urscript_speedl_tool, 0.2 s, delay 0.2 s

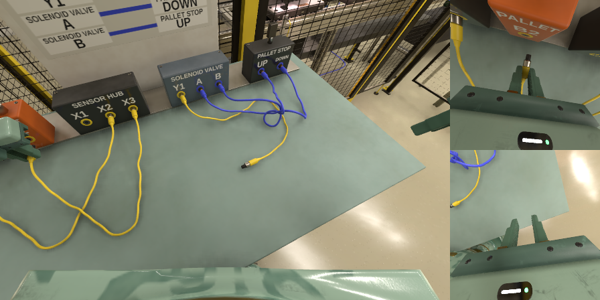R 384 269 227, -8 96 26, 97 1 26, 28. L -486 394 240, -11 97 22, 90 1 43, 13. Base. Head 0 57. Camera 452, 0 84 54, 100 0 0

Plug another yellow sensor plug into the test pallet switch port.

speedl(in_tool([0.000, 0.000, 0.000, 0.00, 0.00, 0.00]), a=5) # right
rq_move(191) # right
speedl(in_tool([0.000, 0.000, 0.000, 0.00, 0.00, 0.00]), a=5) # left
rq_move(255) # left
set_base([0.000, 0.000, 0.00])
set_head([0.00, 0.00])
